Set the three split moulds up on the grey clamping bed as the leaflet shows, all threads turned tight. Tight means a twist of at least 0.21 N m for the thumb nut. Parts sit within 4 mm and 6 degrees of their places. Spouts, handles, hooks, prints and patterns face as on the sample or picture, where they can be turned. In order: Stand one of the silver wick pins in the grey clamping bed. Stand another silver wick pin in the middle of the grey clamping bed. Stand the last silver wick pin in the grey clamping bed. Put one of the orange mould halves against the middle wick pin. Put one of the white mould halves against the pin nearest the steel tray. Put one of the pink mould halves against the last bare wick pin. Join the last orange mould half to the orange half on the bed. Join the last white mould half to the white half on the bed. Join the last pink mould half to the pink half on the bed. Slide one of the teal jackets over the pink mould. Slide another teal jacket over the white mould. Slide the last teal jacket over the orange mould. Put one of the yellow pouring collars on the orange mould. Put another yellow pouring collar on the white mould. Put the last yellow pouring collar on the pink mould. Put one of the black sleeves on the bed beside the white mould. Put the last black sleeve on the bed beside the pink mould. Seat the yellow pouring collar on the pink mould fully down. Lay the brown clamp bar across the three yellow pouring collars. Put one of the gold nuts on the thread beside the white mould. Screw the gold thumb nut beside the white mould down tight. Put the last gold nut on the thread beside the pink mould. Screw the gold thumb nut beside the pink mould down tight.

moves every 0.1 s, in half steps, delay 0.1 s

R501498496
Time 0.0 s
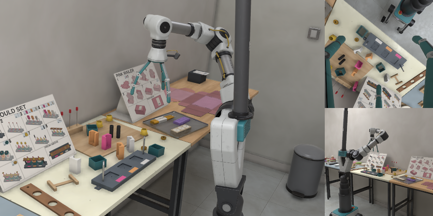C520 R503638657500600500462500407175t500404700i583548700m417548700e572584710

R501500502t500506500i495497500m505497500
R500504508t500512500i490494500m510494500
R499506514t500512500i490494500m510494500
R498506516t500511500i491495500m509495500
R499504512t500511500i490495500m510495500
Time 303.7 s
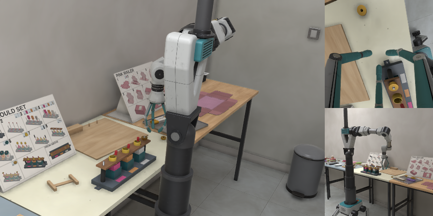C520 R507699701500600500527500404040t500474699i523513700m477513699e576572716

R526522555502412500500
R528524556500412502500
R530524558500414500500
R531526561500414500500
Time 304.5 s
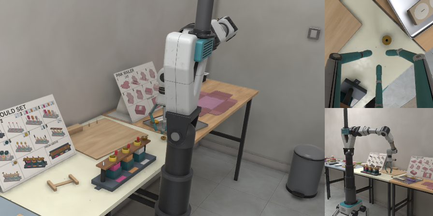C520 R517709722500600500596500472040t500474699i523513700m477514699e578572715

R520532537500462500500
R510522519500480500500
hold
hold
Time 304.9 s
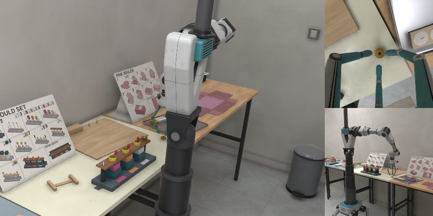C520 R520715730500600499600500500040t500474699i523513700m477514699e576574716

hold
R501496496
hold
R503506497
R503522497502500500500
R503536495
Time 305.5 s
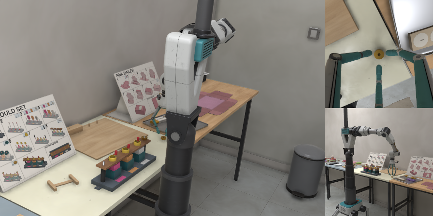C520 R520716731500600500600500501040t500474699i523513700m477513699e576574716

R501538494
R501528496
R501514496
hold
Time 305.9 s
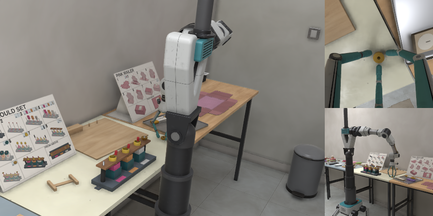C520 R521722731500600500600500501040t500474699i523513700m477514699e573577716

hold
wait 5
Rt500505500i495497500m504497500
R499498498
Rt500505500i495497500
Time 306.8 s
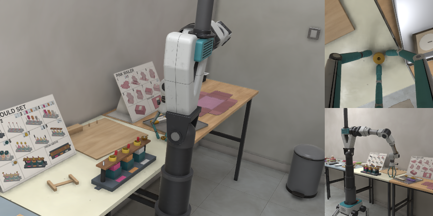C520 R520723730500600500600500501038t500475699i522513700m478513699e572578717

Rt500505500i496498500m504498500
R501498496t500501500i498499500m501499500
Rt500504498i493496497m507496498
Rt500508497i488493495m512493496
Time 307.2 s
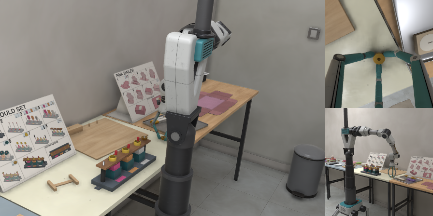C520 R520723731500600500600500501027t500481700i517510700m482510700e572578717

R501494496t500511496i485491494m515492494
R501476494t500511497m515492495
R498454491500496500500
R489432475500488500500
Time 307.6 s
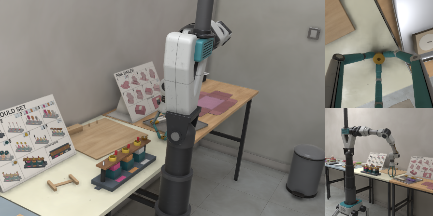C520 R520721731500600500600500501024t500482698i516509699m483509699e573578717

R475420455500476500500i485492495
R456422434500460500500
R442432421500446500500t500511496i484491494m516492494
R432448414500436500500t500511497
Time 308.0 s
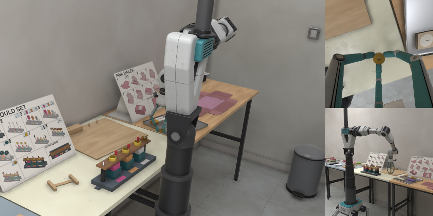C520 R515709723500600501599500517024t500482698i516509699m483509699e578572715

R425460415500430500500
R422468420498428500500i483490494m516491494
R422474422498426500500
R422476429498424500500
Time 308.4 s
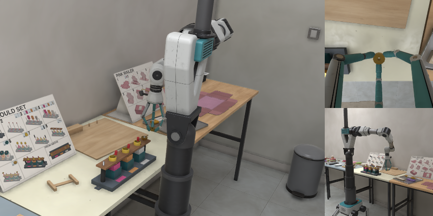C520 R503702709500600500584500555023t500482698i516509699m483509699e574574716

R424478429500424500500
R426478431500422500500
R430478430500422500500e436526510
R432478431500422500500
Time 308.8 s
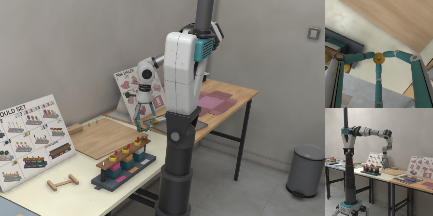C520 R490699697500600500550500586023t500482698i516509699m483509699e564580719

R436478430500422500500
R443480429500420500500
R447480426500420500500
R452480423500420500500
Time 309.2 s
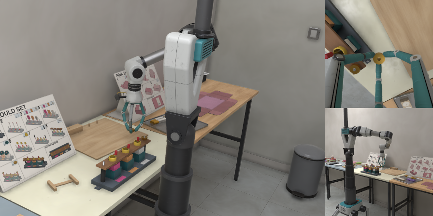C520 R479696686500600500505500600023t500482698i516509699m483509699e552584720

R456478422500420500500
R461478419500420500500
R466478416500420500500
R473480414500420500500e436510493
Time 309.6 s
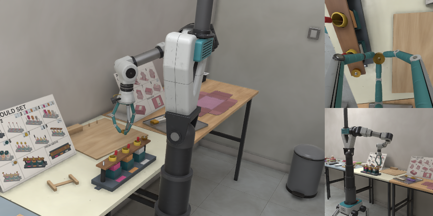C520 R471693673500600500458500591023t500482698i516509699m483509699e541588719

R476480410500420500500e432506492
R480480407500422500500
R483480404498422500500
R488478401498422500500i483491494m516493495
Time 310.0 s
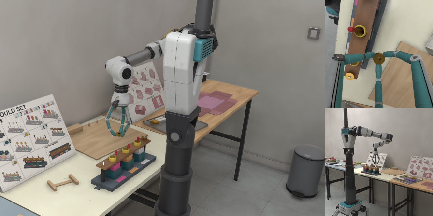C520 R467690657500600500421500561023t500482698i516509699m483509699e528590718

R491478399500422500500
R491478397500422500500
R489478395500424500500
R486478392500426500500
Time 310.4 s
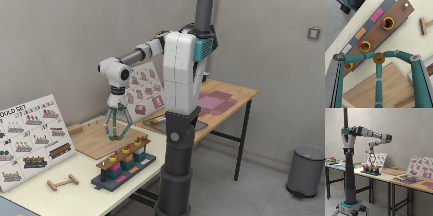C520 R465686640500600500402500519024t500483698i516509699m484510699e513593713

R485482390500426500500
R479488386500428500500
R474498389500432500500m516491494
R472514401500442500500
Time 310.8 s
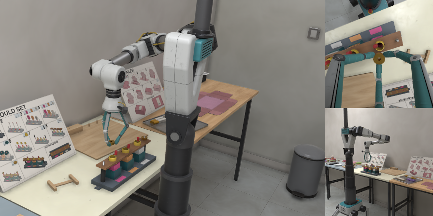C520 R462684622500600500403500475024t500483698i516509699m484510699e495595704

R474530418500454500500
R482540446498470500500
R489542469498484501500
R496530489
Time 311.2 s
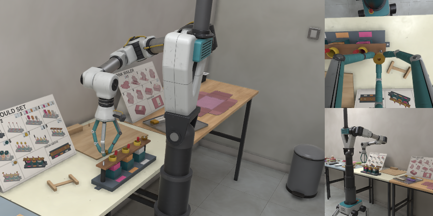C520 R457689609501600500413501451023t500483698i516509699m483509699e481599692

R501514496500498502500
R500502498
hold
hold
hold
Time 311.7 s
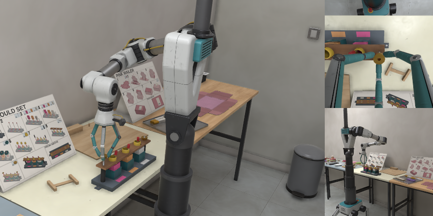C520 R457692608500600500414500449023t500483698i516509699m483509699e481601691

hold
R502498499
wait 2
R503508497
R503516497
R503522497
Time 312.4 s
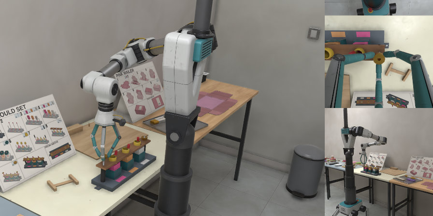C520 R457693608500600500414500449023t500483698i516509699m483509699e481601691

R503518497
R503516497t500510497m517492494
R502516499
R502516499
